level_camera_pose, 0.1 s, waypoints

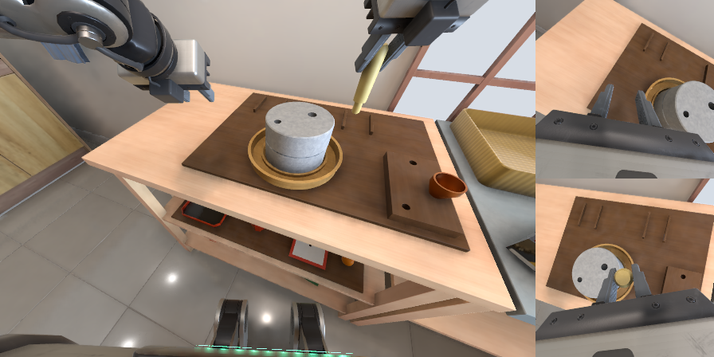R 175 95 344, -4 82 57, 100 0 8, 25. L -140 156 360, 6 71 70, 100 -3 -6, 40. Base. Camera 340, 0 75 66, 100 0 0
R544524336496582557600500508025 L465539340506571570600497494040 B500500500

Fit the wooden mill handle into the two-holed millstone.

R522524338487582556598500522000 L465539340507571570600497494040
